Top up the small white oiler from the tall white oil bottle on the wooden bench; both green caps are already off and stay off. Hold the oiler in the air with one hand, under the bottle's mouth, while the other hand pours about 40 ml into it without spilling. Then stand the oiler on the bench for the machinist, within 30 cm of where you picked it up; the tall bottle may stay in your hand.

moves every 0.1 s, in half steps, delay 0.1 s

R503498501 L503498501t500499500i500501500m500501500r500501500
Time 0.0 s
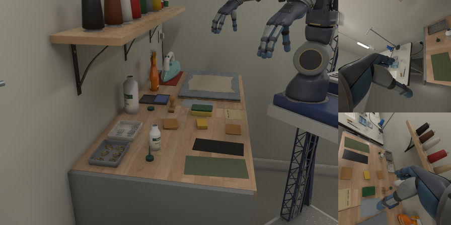C523 R556539558500600500418500443081t513490603i518589604m503590605r489590602e624465517 L564534434500600500582500557081t513510603i518411604m503411605r489410602e664465457

R498500501499504498500 L499504503501502502500t500489501i500512501m500512500r500512500
R490504501501512496500 L492510507503506503500i500514501
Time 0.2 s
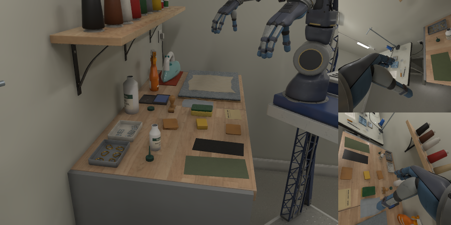C523 R556539558501600500417500444081t513490603i518589604m503590605r489590602e624465517 L564535434500600500582500557081t513509604i518412605m503411605r489411602e664465457

R482508502501520491500 L485520512506512504500t500493501i500508501m500512500r500512500
R473512503502528489500 L478530516508518506500t500495500i500504500m500505500r500505500
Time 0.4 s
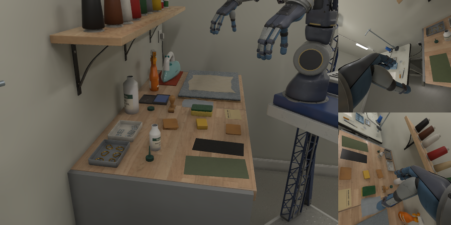C523 R554540558503600500414503449081t513490603i518589604m503590605r489590602e623465517 L562536435499600502584500554066t513501604i518423605m503421605r489420602e664465457

R469514502504534488500 L472536518511518507500i500501500m499500500r500503500
R467516503505534490500 L472536518513518508500t500492501i500504500m500499500
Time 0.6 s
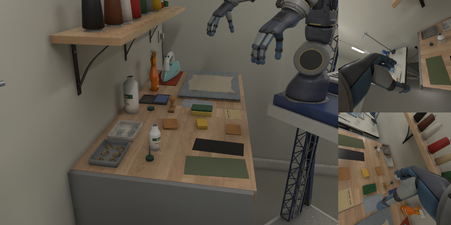C523 R551541558508600501409508459081t513490603i518589604m503590605r489590602e622465517 L559540437497600506588500548063t513499605i518424606m503424605r490424602e661465456

R467516503504534492500 L472534518513518508500t500498500i500500499m500502500r500501500
R467516503504536492500 L472534518514516510500t500493500i500503500m500505500
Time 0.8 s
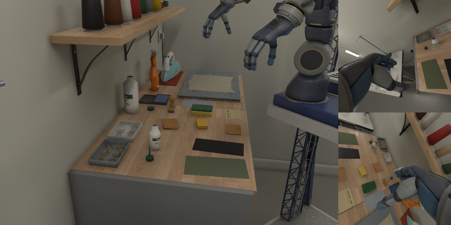C523 R547543559512599501405512472081t513490603i518589604m503590605r489590602e621465517 L556544439494599511591500542059t513496605i518426606m503423605r490424602e658465455

R467516503504536494500 L474534517516514509500t500499500i500501500m500501500
R467514503505534496500 L474534517516512509500t500501500i500499500m500501500
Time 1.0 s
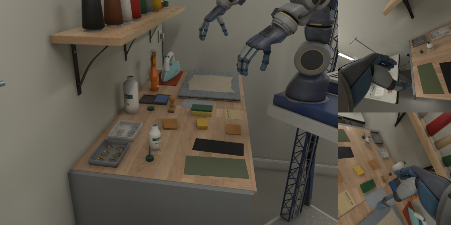C523 R543545559515599501402515485081t513490603i518589604m503590605r489590602e620466517 L552548441492598517593502536054t513493605i518426605m503426605r490425602e653466454

R469514502504534499500 L476532517516512509500i500499500m500499500
R469516502504534501500 L475532515516510509500
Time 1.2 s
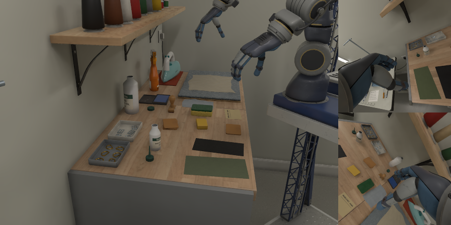C523 R539547559517599500401517499081t513490603i518589604m503590605r489590602e618466518 L549552444489597523595503532055t513494605i518426605m503426605r490425602e649466452

R469516502505534502500 L475532515517508511500
R467516503506534504500 L476532517517508511500
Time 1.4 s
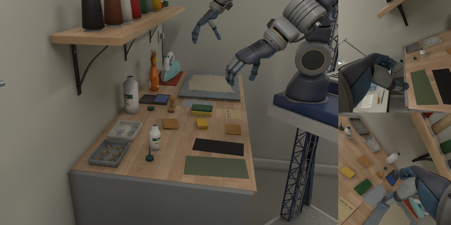C523 R535549559516599500402516512081t513490603i518589604m503590605r489590602e616466518 L546556445487595530596504529057t513495605i518426605m503426605r490425602e645468449

R468516505504534507500 L476530517518508511500e466520431
R469516502503532509500 L476528517518506511500e466522438
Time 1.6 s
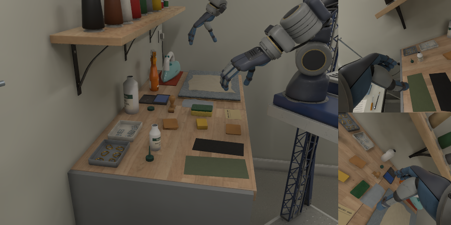C523 R531551560514599500404514525081t513490603i518589604m503590605r489590602e614466518 L543560447484592536596506527057t513495605i518426605m503426605r490425602e641469443

R469516502503530509500 L477526514517504511500e464522457
R470518504504532511500 L477530514518502511500
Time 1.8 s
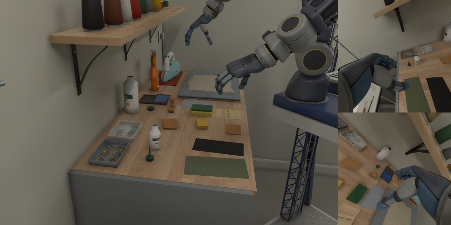C523 R527553560511599500407510536081t513490603i518589604m503590605r489590602e611467518 L540563449482588543596508525057t513495605i518426605m503426605r490425602e637472436

R468520505503534516500 L475532515519502512500
R465520503502532518500 L474532515519500512500
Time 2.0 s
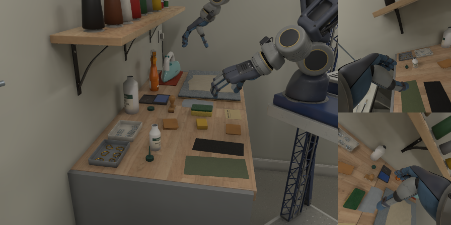C523 R524555560506600500412505548081t513490603i518589604m503590605r489590602e609467518 L537567451479584549596510525057t513495605i518426605m503426605r490425602e632474433

R465520503503530520500 L475534515521498512500
R465520502501530523500 L477534514521498512500
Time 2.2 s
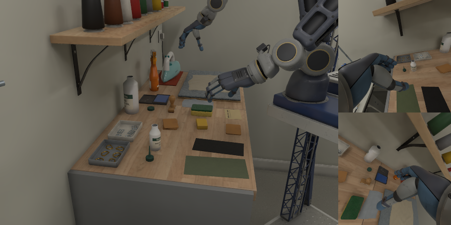C523 R519558561499600501418499558081t513490603i518589604m503590605r489590602e605468517 L534571453475579556596512526057t513495605i518426605m503426605r490425602e627477431

R465522502500528525500 L478534516518496511500
R467522503498526526500 L476532517518494511500
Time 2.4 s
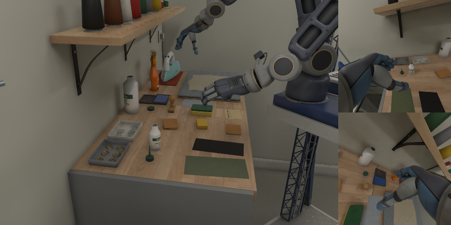C523 R515560561491600502426492566081t513490603i518589604m503590605r489590602e600469513 L531574454471573561595514528057t513495605i518426605m503425605r490425602e621481429

R467520503497526528500 L477532514520494510500
R467518503498524530500 L478532516520492510500
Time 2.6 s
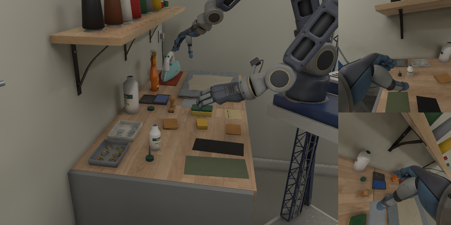C523 R510563561481598503434485573081t513490603i518589604m503590605r489590602e593472507 L528578456467568566594516531057t513495605i518426605m503425605r490425602e616485427

R467518503498522530500 L478532516518490511500e456546481
R470520504496520531500 L480532515518490511500
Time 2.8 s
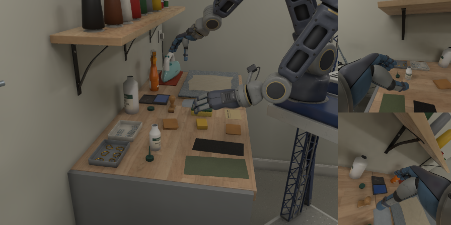C523 R506565561470595504442479579081t513490603i518589604m503590605r489590602e586476498 L525582458462561570592516536057t513495605i518426605m503425605r490425602e611490425

R470522504494518532500 L479532513518488509500
R470522504492514532500 L480530515516488509500
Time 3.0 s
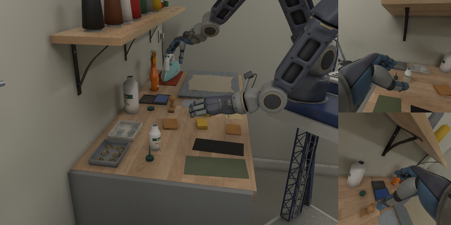C523 R502567561459591505451474583081t513490603i518589604m503590605r489590602e579481493 L522585459457555572590517541057t513495605i518426605m503425605r490425602e606495423

R472522503493514534500e448550471 L480530515516488509500
R473524503491512535500e449552475 L480530515517486507500
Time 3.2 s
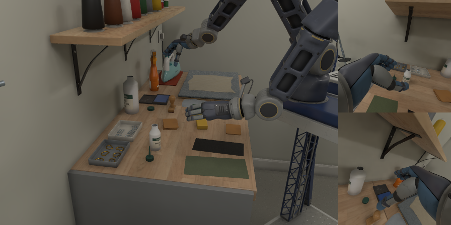C523 R498570562448585504459471587081t513490603i518589604m503590605r489590602e574485490 L520589461452549573587518546057t513495605i518426605m503425605r490425602e601500423

R473524501490510533500 L482530515517484507500
R472522503488510534500 L482530515515484507500
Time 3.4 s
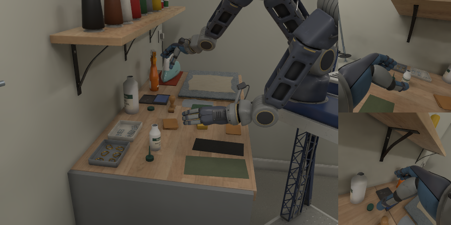C523 R494573562437578504467469589081t513490603i518589604m503590605r489590602e568491487 L517592463447542573584516552057t513495605i518426605m503425605r490425602e597506423

R472522503486508534500 L482530515513484506500
R473524503486506532500 L482530517513482506500e468554500
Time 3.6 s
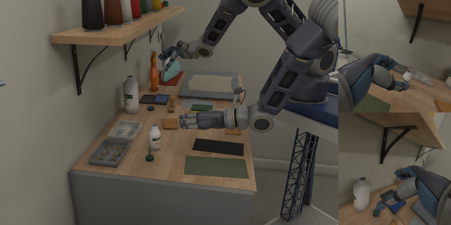C523 R490575562428569503475470592081t513490603i518589604m503590605r489590602e563496486 L515596464441537572580516558057t513495605i518426605m503425605r490425602e593511423

R475524502486504532500 L484534516512482504500e484582446
R479520501489502529500 L489536518511486501500e510632380
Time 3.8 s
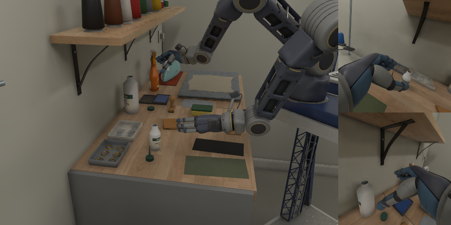C523 R487577562420560501480472594081t513490603i518589604m503590605r489590602e559500487 L512599466435532569576514564057t513495605i518426605m503425605r490425602e589517423

R484514501491502522500 L489518510510488503500e536668359
R485512501490502520500 L489504504508488506500e546672389
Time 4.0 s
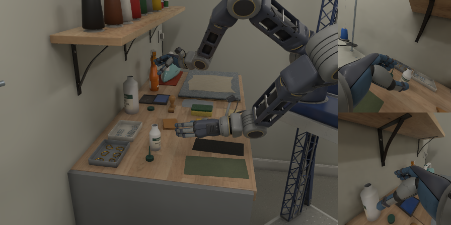C523 R484580562414551499484474595081t513490603i518589604m503590605r489590602e555505488 L511603468432530567572511568057t513495605i518426605m503425605r490425602e590531411

R485516501489500523500 L487508505508486506500e536652439
R480520503486500526500 L484518508508484506500e511616490
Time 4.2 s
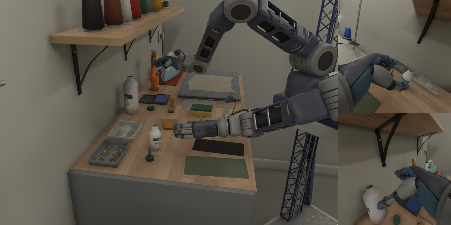C523 R482581562410544498486477596081t513490603i518589604m503590605r489590602e553508490 L509604468428526564568510572057t513495605i518426605m503425605r490425602e595550399

R476522504483500531500 L485524512510482503500e494584519
R477526501481498532500 L486528515511480501500e489572529
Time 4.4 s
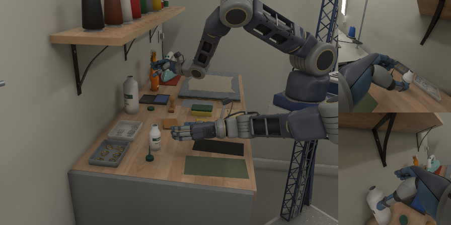C523 R479583562406534496489481597081t513490603i518589604m503590605r489590602e550512492 L507606469423523560563509577057t513495605i518426605m503425605r490425602e596563397

R479526501481498532500 L484528516509478501500e488568534
R479526501481498532500 L484528514509478501500e486558539
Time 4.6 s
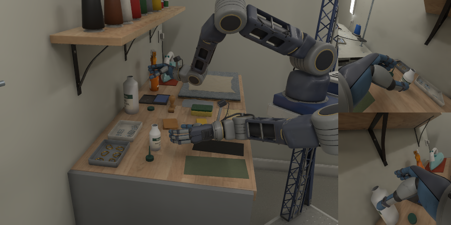C523 R477586562403522493490487599081t513490603i518589604m503590605r489590602e546517494 L505609470419521554557506582057t513495605i518426605m503425605r490425602e595571400

R481526500483496529500 L487524511509480501500e488550538
R485520501485496524500 L491520510506484500500e492542532
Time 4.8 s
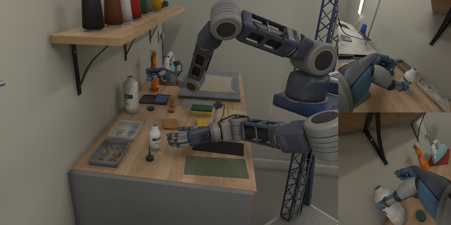C523 R474589562401509491490493599081t513490603i518589604m503590605r489590602e543522497 L503613471414519548550503587057t513495605i518426605m503425605r490425602e594578404

R490516501488496519500 L492516509504488501500e495532527
R494512500490498514500 L496512506503490501500e496522520
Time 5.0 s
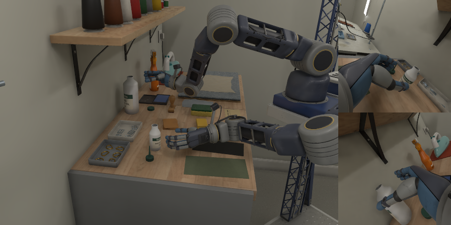C523 R472591562401500489489497599081t513490603i518589604m503590605r489590602e541527499 L501615472412518544545501590057t513495605i518426605m503425605r490425602e593583408

R498506501494498508500 L499506503502494499500
R500500500
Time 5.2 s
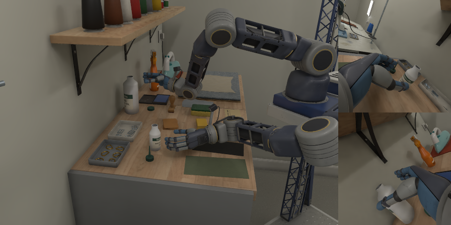C523 R472592562401495488488500599081t513490603i518589604m503590605r489590602e540529501 L501616472410517541542500591057t513495605i518426605m503425605r490425602e592585410

hold
R502498499
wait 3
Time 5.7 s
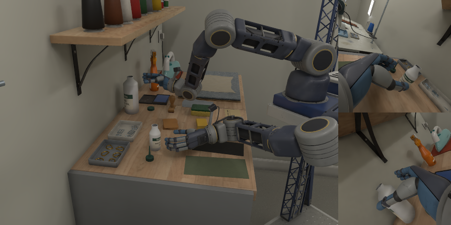C523 R471592562401495488488500599081t513490603i518589604m503590605r489590602e540530501 L501616472410518541541500591057t513495605i518426605m503425605r490425602e592586411

R504496501 L503496501
L503494501
hold
